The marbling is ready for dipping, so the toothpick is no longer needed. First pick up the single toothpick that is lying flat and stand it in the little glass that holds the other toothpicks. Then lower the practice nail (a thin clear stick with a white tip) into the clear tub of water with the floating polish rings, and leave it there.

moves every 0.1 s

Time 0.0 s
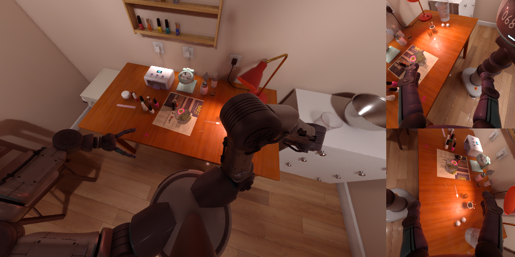C562 R555601308448567552531458585083t500450596i508549597m492549597e528548283 L448607296574563523515518403083t500550596i508451597m492451597e409571231

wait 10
R500501500
R501504501497501500500
R502510503492503501500e503501505
R504517506488504501500e506501508
R505524507484506500500e508502512
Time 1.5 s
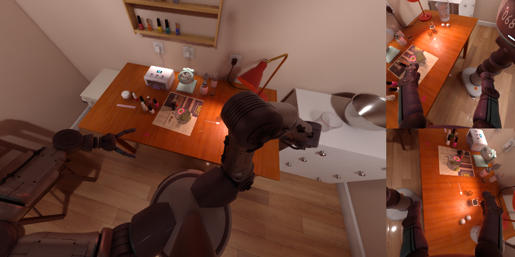C562 R556606310449572547535468588083t500450596i508549597m492549597e530548285 L448607296574563523515518403083t500550596i508451597m492451597e409571231

R505531508479508499500e510504516
R504537508476510499500e512506518
R503542508475511498500e514508521
R502546508475512496500e515510523
R499549507475514494500e517512523
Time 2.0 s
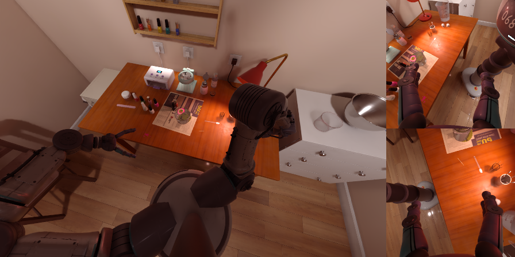C562 R558627314457588519551506586083t500450596i508549597m492549597e537552296 L448607296574563523515518403083t500550596i508451597m492451597e409571231

R495550507477515492500e517514523
R491550507480516491500e518516524
R486549507483518491500e519519523
R481547509487519491500e520521521
R475542511492521491500e520522519
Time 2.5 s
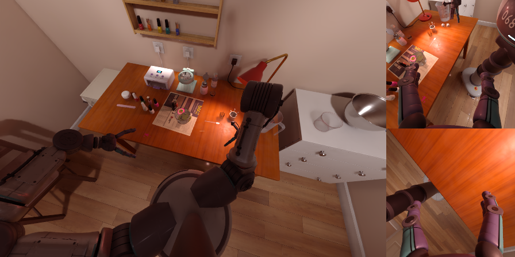C562 R554652317472596497575523562083t500450596i508549597m492549597e547561308 L448607296574563523515518403083t500550596i508451597m492451597e409571231

R470535512496523493500e520522516
R467528514500525495500e520523514
R465521517503528496500e519523511
R465513519505530498500e519523509
R467504521507531501500e519522506
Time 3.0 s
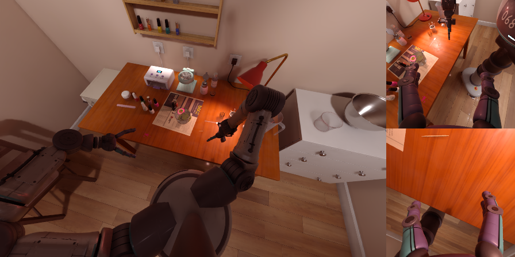C562 R535669326483598506598516515083t500450596i508549597m492549597e557574316 L448607296574563523515518403083t500550596i508451597m492451597e409571231

R471497523509533503500e519520504
R476492523509533504500e517519503
R481488522508532506500e515517501
R486485520508530506500e513515500
R491484518507527506500e512513499
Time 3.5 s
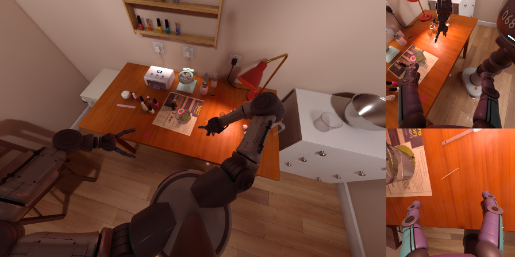C562 R522664338486594531588526461083t500450596i508549597m492549597e566583317 L448607296574563523515518403083t500550596i508451597m492451597e409571231

R495485515506523506500e511511498
R498487511505519505500e509509498
R499490508504514504500e505507499
R500494505502509502500e502504500
R500497503501504501500
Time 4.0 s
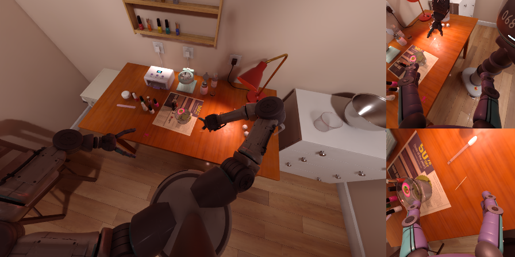C562 R521659344490590542570537439083t500450596i508549597m492549597e570588316 L448607296574563523515518403083t500550596i508451597m492451597e409571231

hold
hold
R501500500499501500500
R501500501497504501500t500504500i500496500m500496500
R502500504493508502500t500507500i500493500m500493500
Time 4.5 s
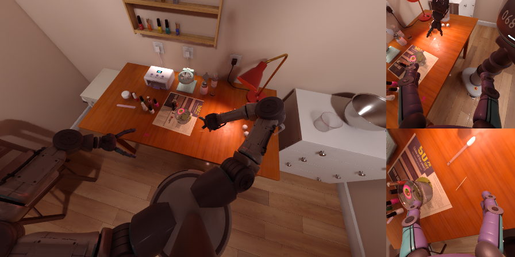C562 R521658344491591541566536435083t500451596i508548597m492548597e570588316 L448607296574563523515518403083t500550596i508451597m492451597e409571231

R503503507488516504500t500510497i500490497m500490497
R504508510484522504500t500510493i500490493m500490493
R505518511481527503500t500509492i500490491m500490491
R504528511480529502500t500509491i500490491m500490491
R503540509482526501500t500509493i500490493m500490493
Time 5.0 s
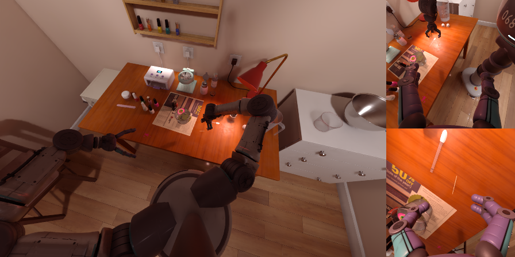C562 R523666349498599515530515406053t500467588i508531589m492531589e563590321 L448607296574563523515518403083t500550596i508451597m492451597e409571231

R502546506486521500500t500510496i500490496m500490496
R502538503491514499500t500508498i500490498m500490498
R501525501496507499500t500508499i500490499m500490499
R500513500t500508500i500490500m500490500
Rt500510500i500495500m500495500
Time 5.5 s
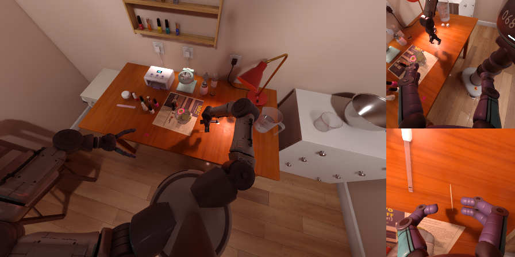C562 R524683351500600500508500400026t500479584i508516585m492516585e554600326 L448607296574563523515518403083t500550596i508451597m492451597e409571231

R500499500500500500500i500495500m500495500
Rt500498499i500497499m500497499
Rt500505496i500490496m500490496
Rt500499500i500499500m500499500
R500501500t500503501
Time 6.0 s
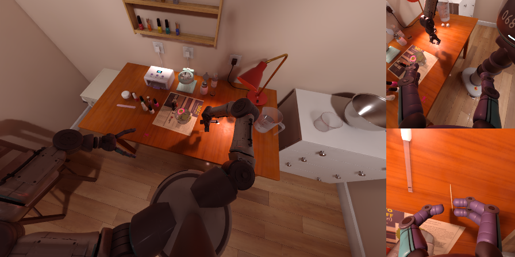C562 R524683351500600500508500400011t500487582i508508583m492508583e554600326 L448607296574563523515518403083t500550596i508451597m492451597e409571231

R500505500
R500511500
R499517501
R499520501
R499517500
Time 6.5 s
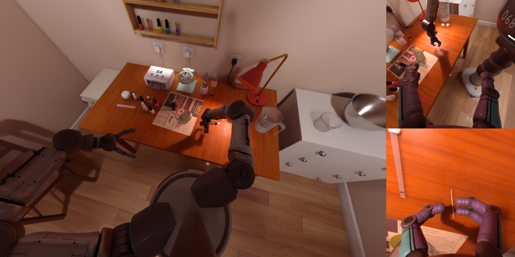C562 R524690351500600500508500400013t500487584i508511585m492511585e551605327 L448607296574563523515518403083t500550596i508451597m492451597e409571231

R500512500
R500508500
R500506500
hold
hold
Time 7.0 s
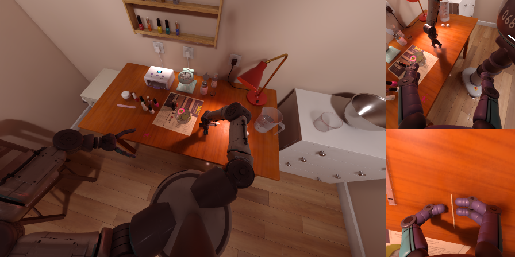C562 R523694351500600500508500400012t500488583i508511584m492511584e550608327 L448607296574563523515518403083t500550596i508451597m492451597e409571232

R500502500
Ri500501501m500501501
Rt500501501i500499501m500499501
Rt500504501i500496501m500496501
hold
Rt500504501i500496501m500496501
Rt500503501i500496501m500496501
Rt500503501i500496501m500496501
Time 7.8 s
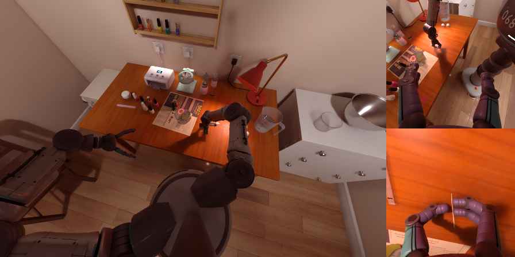C562 R523694351500600500508500400003t500493584i508507584m492507584e550608327 L448607296574563523515518403083t500550596i508451597m492451597e409571232

Rt500503500i500496500m500496500
Rt500503500i500496500m500496500
Rt500503501
Rt500500499i500499500m500499500
Rt500502497i500497498m500497498
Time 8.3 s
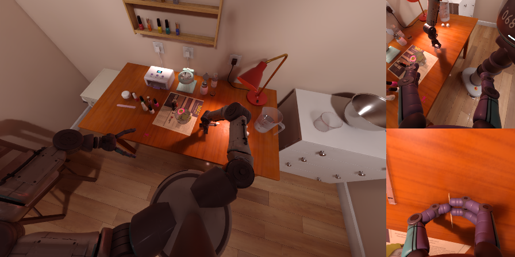C562 R523694351500600500508500400000t500495584i508504585m492504585e550608327 L448607296574563523515518403083t500550596i508451597m492451597e409571232

hold
Rt500503498
Ri500498500
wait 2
R501497500
R501493500501499499500
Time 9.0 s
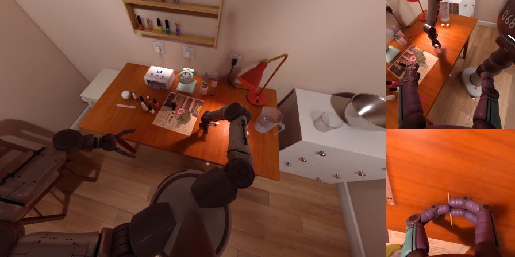C562 R523694351500600500508500400000t500494583i508504584m492504584e550608327 L448607296574563523515518403083t500550596i508451597m492451597e409571231

R501488500502499497500
R500482500503498496500
R501472501505496494500
R503460502507494492500
R506451505510492487500i500497498
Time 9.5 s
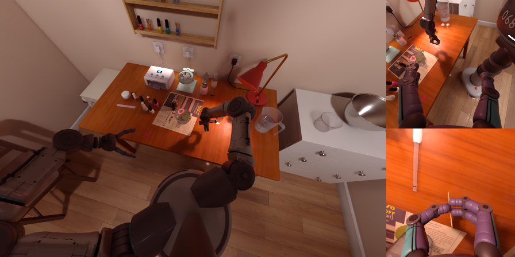C562 R524683352508599507513506401000t500494583i508504584m492504584e551597326 L448607296574563523515518403083t500550596i508451597m492451597e409571231

R511447509513490482500
R519451515514488477500
R525459521515487473500
R530472526515487471500
R534486529514487470500
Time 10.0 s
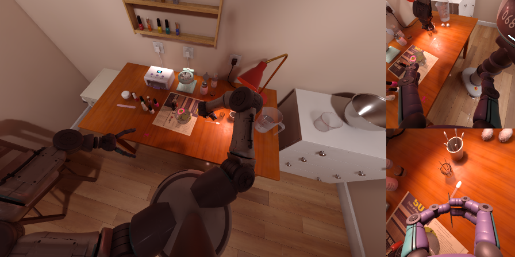C562 R534658360541584536539519410000t500494583i508504584m492504584e547581323 L448607296574563523515518403083t500550596i508451597m492451597e409571231

R537496531513489468500
R538502532513491468500
R535505529511492470500
R530507524509494473500
R520510516506496479500
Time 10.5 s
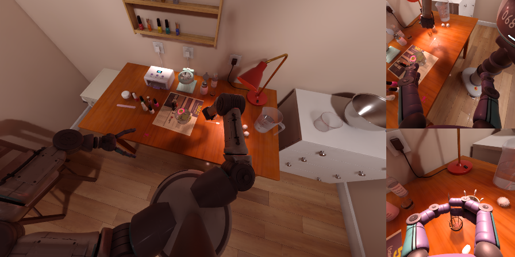C562 R556657378570536562564506424000t500494583i508504584m492504584e537593327 L448607296574563523515518403083t500550596i508451597m492451597e409571231

R511510510504498486500
R505506504502499493500
R502502501
hold
hold
R500500499
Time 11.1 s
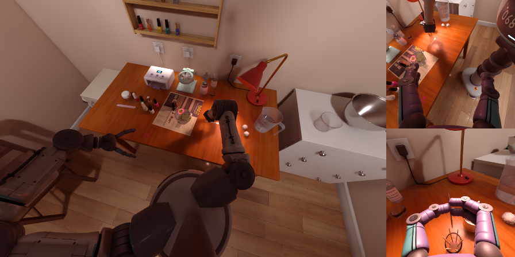C562 R559660381573524564566500425000t500494583i508504584m492504584e534601328 L448607296574563523515518403083t500550596i508451597m492451597e409571231

R500501499501500500500
R498505498504500498500
R497511497507500496500
R497517497506501496500
R498521497504501497500
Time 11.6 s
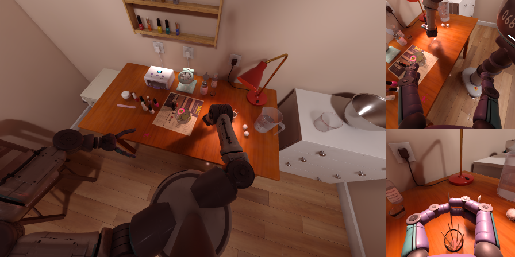C562 R558666380574515565566502425000t500494583i508504584m492504584e532608328 L448607296574563523515518403083t500550596i508451597m492451597e409571231

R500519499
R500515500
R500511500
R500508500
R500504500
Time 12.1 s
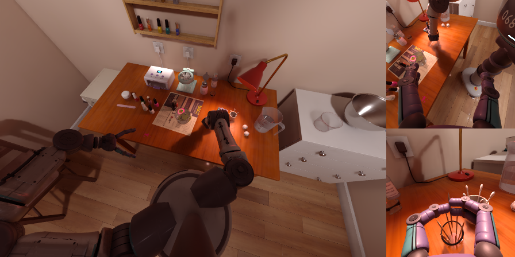C562 R557673380574514565566503425000t500494583i508504584m492504584e531617326 L448607296574563523515518403083t500550596i508451597m492451597e409571231

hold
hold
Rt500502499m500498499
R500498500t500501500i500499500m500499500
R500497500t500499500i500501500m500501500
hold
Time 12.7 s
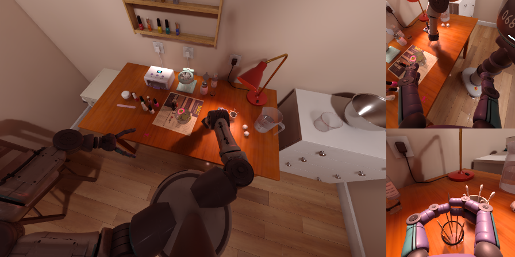C562 R557672380574514565566503425000t500494583i508504584m492504584e531617327 L448607296574563523515518403083t500550596i508451597m492451597e409571231

R501498499t500498500i500502500m500502500
R501497499499500500500t500496500i500505500m500505500
R500495500495499499500t500493500i500508500m500508500
R499492500489498498500t500492501i500509501m500509501
R497486498480496497500
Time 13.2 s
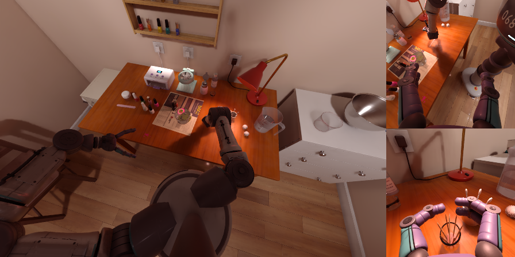C562 R557669379573521565567492426015t500486584i508512585m492512585e531612327 L448607296574563523515518403083t500550596i508451597m492451597e409571231

R494481497473494496500i500504500
R491480496469491495500t500499500
R488483496466488496500m500501500
R486487495465486496500
R484490494466484496500
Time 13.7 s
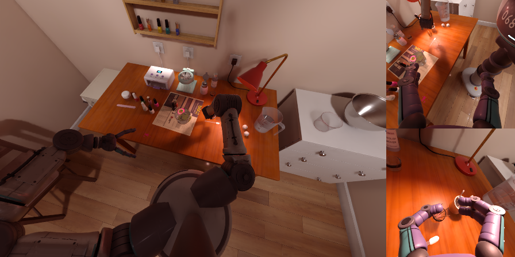C562 R551661377563553556577450460019t500484584i508515585m492515585e535592327 L448607296574563523515518403083t500550596i508451597m492451597e409571231

R483492493467482497500
R483495493468480499500
R482498493470478500500
R482500493471476500500
R482503493472474502500
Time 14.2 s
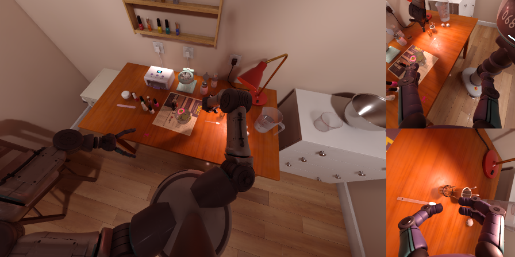C562 R541660373544581539580445525019t500484584i508515585m492515585e540584324 L448607296574563523515518403083t500550596i508451597m492451597e409571231

R484507494474473503500
R486511495476472504500
R487516495476471506500
R489522495478469508500
R491527496481469509500
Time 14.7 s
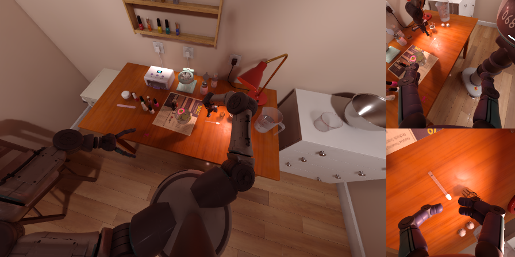C562 R533669370518597516554477581019t500484584i508515585m492515585e548591326 L448607296574563523515518403083t500550596i508451597m492451597e409571231

R494532498484470509500
R496534499486473509500
R498529499490480508500
R500521499494486506500
R501511499497492503500
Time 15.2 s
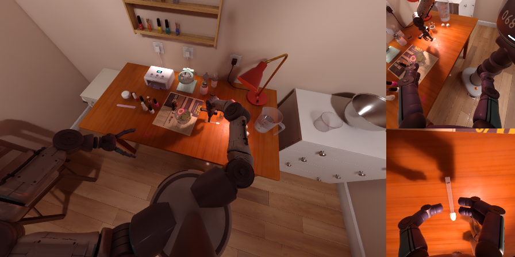C562 R531683369501600501523499597019t500484584i508515585m492515585e549608327 L448607296574563523515518403083t500550596i508451597m492451597e409571231

R500504500
hold
hold
R498507499
R496514498500499500500
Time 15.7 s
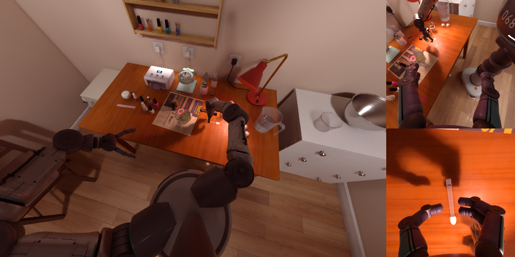C562 R531686369500600500521500598019t500484584i508515585m492515585e548611327 L448607296574563523515518403083t500550596i508451597m492451597e409571231

R496518499
R497519499
R498514499
R500509500
R500504500
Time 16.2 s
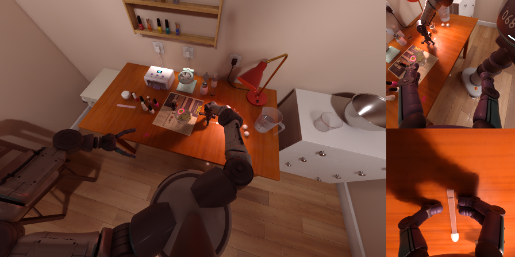C562 R529694369500600500520500598019t500485584i508515584m492515584e544618327 L448607296574563523515518403083t500550596i508451597m492451597e409571231

hold
hold
Rt500502500i500499500m500499500
Rt500505500i500495500m500495500
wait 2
Rt500502501i500496501m500496501
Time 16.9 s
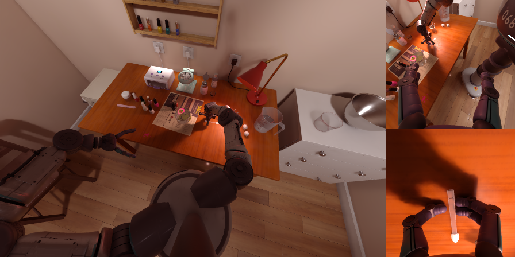C562 R529694369500600500520500598010t500489583i508510584m492510584e544618326 L448607296574563523515518403083t500550596i508451597m492451597e409571231

Rt500502501i500496501m500496501
Rt500502501i500496501m500496501
Rt500503500i500495500m500495500
Rt500499500i500495500m500495500
Rt500500499i500499499m500499499
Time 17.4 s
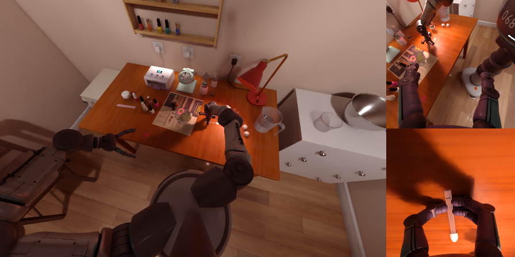C562 R529694369500600500520500598005t500490584i508506585m492506585e544618327 L448607296574563523515518403083t500550596i508451597m492451597e409571231

Rt500503497i500498498m500498498
hold
Rt500504498i500498499m500498499
Rt500504499
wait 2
R500497500
R500493500501500501500
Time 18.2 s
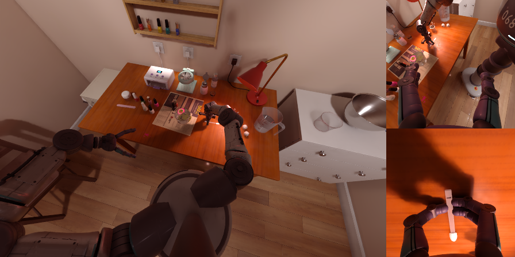C562 R529693368500600500520500598004t500491584i508506584m492507584e544617326 L448607296574563523515518403083t500550596i508451597m492451597e409571231

R500488500501501502500
R500483500501501502500t500504497i500496498m500496498
R499472500502501503500t500505497i500495498
R498461501503502505500
R495451501505504508500
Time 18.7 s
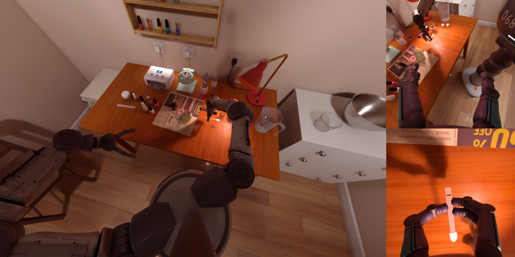C562 R528678369493600505523497597004t500491584i508506585m492506584e552606326 L448607296574563523515518403083t500550596i508451597m492451597e409571231

R491445502506505510500i500495497
R485443504507505512500e519469490
R478446506508505514500
R470452508508507517500
R462460511509508520500
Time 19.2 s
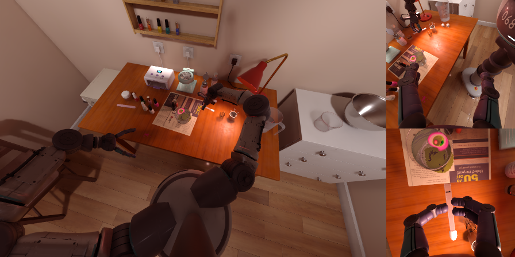C562 R516650373468592521536491593004t500491584i508506585m492506584e561592322 L448607296574563523515518403083t500550596i508451597m492451597e409571231

R453474515510508522500
R447487516510507523500
R445497516509507523500
R445503516508507523500
R449508515508506522500
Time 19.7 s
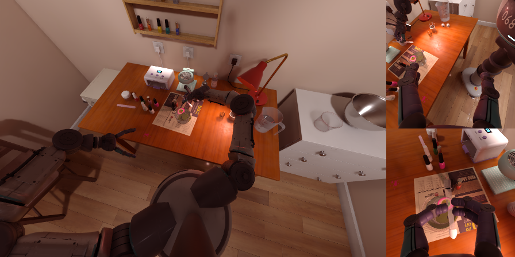C562 R487645382438567541551495586004t500491584i508506585m492506584e551595326 L448607296574563523515518403083t500550596i508451597m492451597e409571231

R456511513507504520500
R471513509505503515500
R486514505503502510500
R494509502502501505500
hold
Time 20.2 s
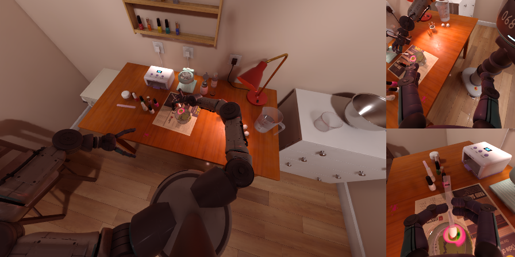C562 R475651385428550548555500583004t500491584i508506585m492506584e543609328 L448607296574563523515518403083t500550596i508451597m492451597e409571231

R500500500500500500500
hold
hold
R501506500
R501514500499500499500
